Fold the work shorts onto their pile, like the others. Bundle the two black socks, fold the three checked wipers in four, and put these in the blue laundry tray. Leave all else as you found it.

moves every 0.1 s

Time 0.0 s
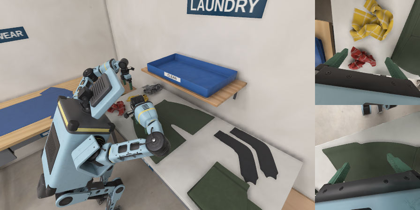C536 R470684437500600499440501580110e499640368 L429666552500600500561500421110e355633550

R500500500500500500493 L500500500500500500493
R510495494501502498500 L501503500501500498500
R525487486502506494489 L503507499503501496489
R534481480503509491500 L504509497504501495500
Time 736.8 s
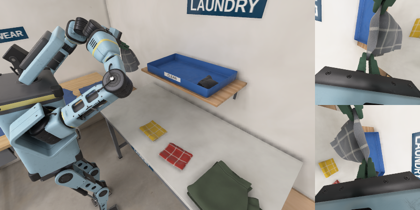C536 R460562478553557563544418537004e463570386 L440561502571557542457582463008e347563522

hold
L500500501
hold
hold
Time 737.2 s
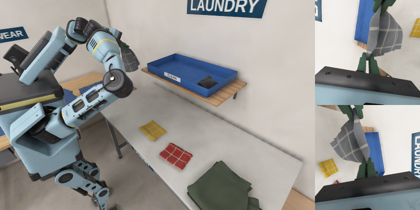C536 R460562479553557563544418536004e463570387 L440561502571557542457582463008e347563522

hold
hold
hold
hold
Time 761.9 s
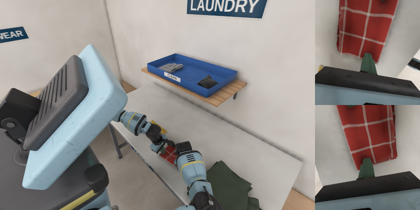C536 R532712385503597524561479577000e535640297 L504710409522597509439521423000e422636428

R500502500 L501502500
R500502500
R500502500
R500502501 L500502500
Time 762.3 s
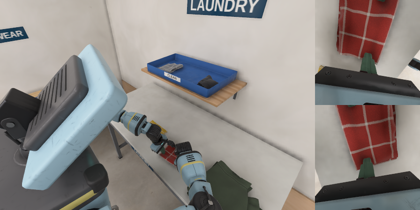C536 R532713385503597524561479577000e535640298 L504711409522597509439521423000e422636428

hold
L500501500
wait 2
R499501498500501500500 L499501499500501500500
R497501495500502500500 L497501496
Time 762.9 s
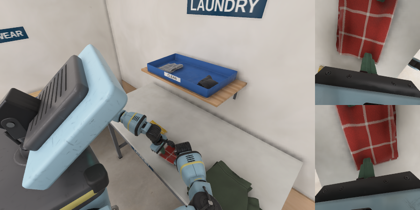C536 R531713384504597524561479576000e535640298 L504711409523597509439521424000e422636428

R494502492500502500500 L495502493500502500500
R493503490500502500500 L494502492500502500500
R491503488500503500500 L493503491500503500500
R490504486500503501500 L492503489500503501500
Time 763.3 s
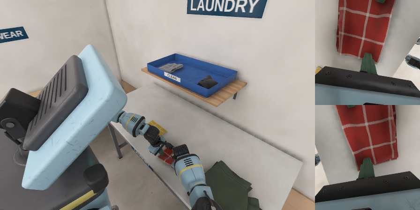C536 R528713380505597524564478574000e536641294 L501711405523597508436521426000e420636428

R489504485499503501500 L491504488500503501500
R489505484499503500500 L490504488500504500500
R489506484499504500500 L489504487500504500500
R488506483499504501500 L490505487500503501500
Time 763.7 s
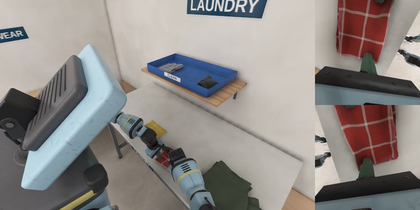C536 R523713374506597524568478570000e537642289 L498711400524597507433522429000e419637429

R487506482499504501500 L490505487499503501500
R488507482499504500500 L489505487499504501500
R488507482499503500500 L489505487500504501500
R488507483499503501500 L490505488500504501500
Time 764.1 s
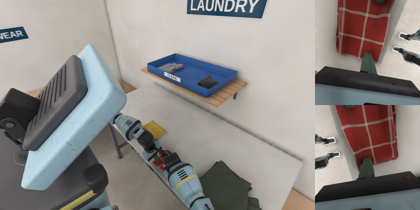C536 R518713368507597524571478567000e538644284 L494711394524597506429521433000e417638429

R489507484499503501500 L490505488500503501500
R490507484499503501500 L491505489500503501500
R491507486499503500500 L492505490
R493507487498503500500 L492504491499502501500
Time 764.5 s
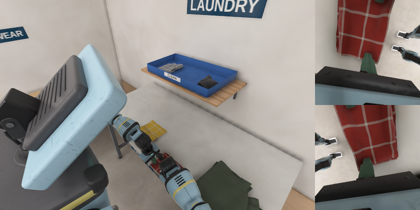C536 R514713362509597524574478564000e539645280 L491711390524597505426521436000e416638429

R494506490 L494504493499502501500
R496506494499501501500
L498504499
L498504500500500500500
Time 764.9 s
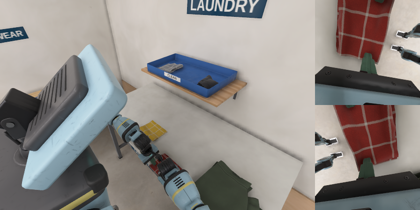C536 R513713361508597524575478563000e539646279 L490711389524597504425521437000e416639429

hold
hold
R500496498 L499494500
R499487497499500500523 L498485499501500500523
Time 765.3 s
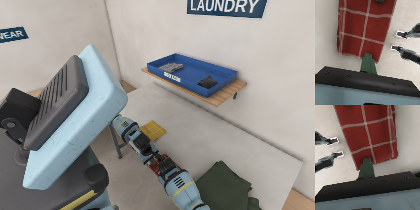C536 R513711360508597523575479563000e539645279 L489709389524597504425521437000e415638430

R497483495503500495500 L495483498505500496500
R493487489507500490540 L490489494509500493540
R490496486509500488534 L486496491511499490531
R489502487509500488535 L487501490511499488532
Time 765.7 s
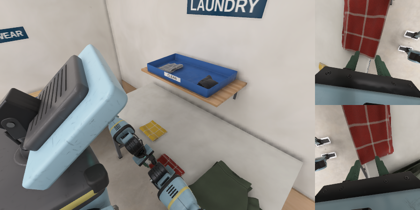C536 R510707356520593531571464561043e540645275 L486704387534593515429536440046e413638430

R492511492509500489500 L491511493510500489500
R497518498508500491508 L497518498508500492505
R503522503505500495500e494509499 L503522502505500495500
R507521506502500498500e501496508 L507521505502500497500
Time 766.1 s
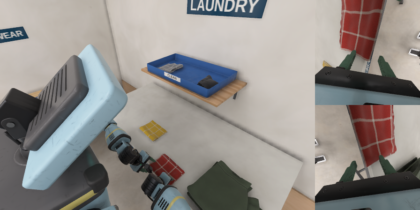C536 R508713355532586541565449556066e537650273 L484711385545585526435552445066e410645428

R506513505501500499500e503492509 L505514504
hold
R499501499 L499501500500500500500
hold
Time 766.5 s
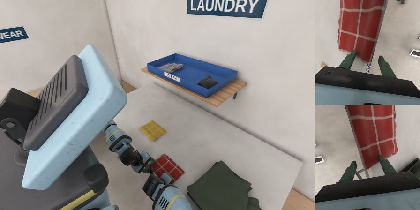C536 R510716356533585542565448555066e538648275 L485714387547584526435553445066e410646427

hold
hold
R501500500500500500497 L502500499500500500497
R503500500500500500494 L504500499500500500494
R503500501 L504500500
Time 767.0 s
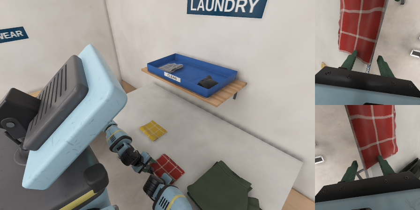C536 R510716356533585542565448555060e538648275 L486714386547584526435553445060e411646427

R502500502499500500492 L502500501500500500492
R501499502 L501499501
R501499501500500500490 L501499501500500500490
R500499499 L500498500
